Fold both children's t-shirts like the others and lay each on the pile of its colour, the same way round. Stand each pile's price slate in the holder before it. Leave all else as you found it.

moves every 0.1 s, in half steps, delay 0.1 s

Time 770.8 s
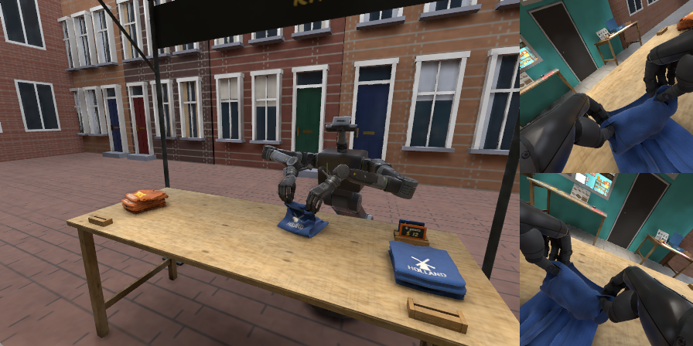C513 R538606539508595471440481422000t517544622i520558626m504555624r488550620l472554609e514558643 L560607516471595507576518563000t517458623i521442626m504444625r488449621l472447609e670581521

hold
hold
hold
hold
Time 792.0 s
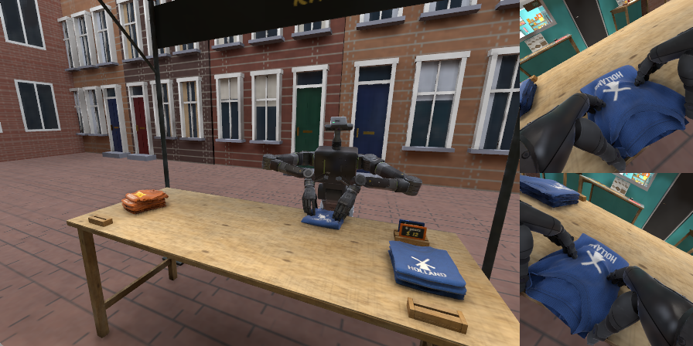C513 R580633577523597488463497407096t515488623i521605624m504605625r488606622l472604603e515574652 L610633562477597512557504582096t515511623i521395624m504395625r488394621l472398603e714594578

B491494511
B491495510
B491495510
B492495509
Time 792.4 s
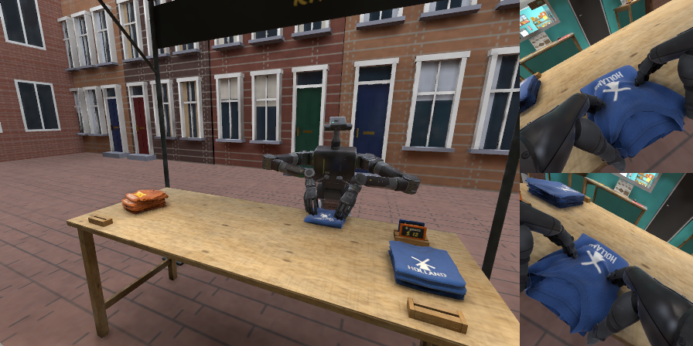C513 R583633580523597488466497406096t515488623i521605624m504605625r488606622l472604603e515574652 L613633565476597511554504584096t515511623i521395624m503395625r488394621l472398603e717594585

Rm500496501 B493495509
Lm500504501 B493496508
Rm500496502 Lm500504501 B494496507
B495496506
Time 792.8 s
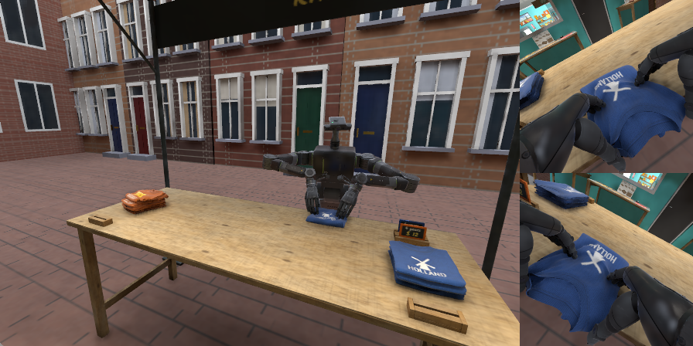C513 R585633582523597489468497405096t515488623i521605624m504606625r488606622l472604603e516574652 L615633568476597510552504585096t515511623i521395624m504394625r488394621l472398603e719594590

R502504502502500500500 L502504502 B495497506
B496498505
R503504505 B497499503
hold
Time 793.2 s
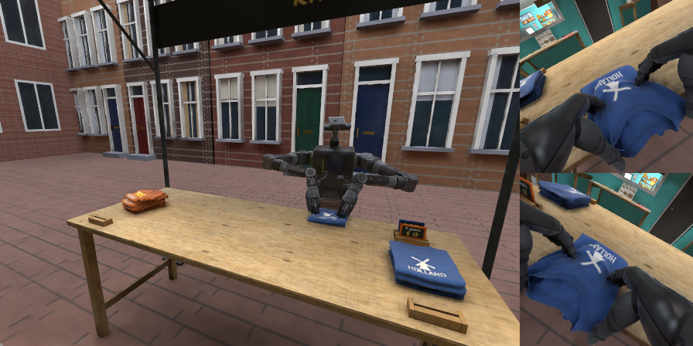C513 R586633583523597489469496405096t515488623i521605624m504606626r488606622l472604603e516574652 L617633570476597510551504586096t515511623i521395624m504394625r488394621l472398603e720594593

Rm501495500 B499499501
hold
hold
hold
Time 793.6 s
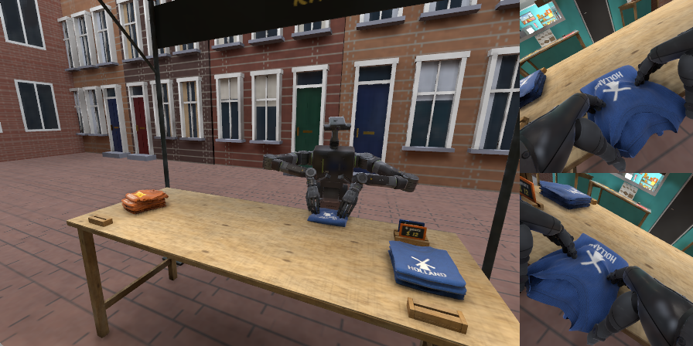C513 R586633583523597489469496405096t515488623i521605624m505605625r488606622l472604603e516574653 L617633570476597510551504586096t515511623i521395624m504394625r488394621l472398603e720594594

Rm499496501
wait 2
R503490505498500500500t500501501i500499501m499495501r500499500 L499492506498500500500t500499501i500501501m500506501r500501500
R505484507498498502500 L501484508496498501500
R507476507496498501500 L501478510496498501500m500506500
R507472507496498501500t500502501i500498501m500499500r500498500l500499501 L500474512496498501500t500499500i500502500m500504499r500502500l500501500
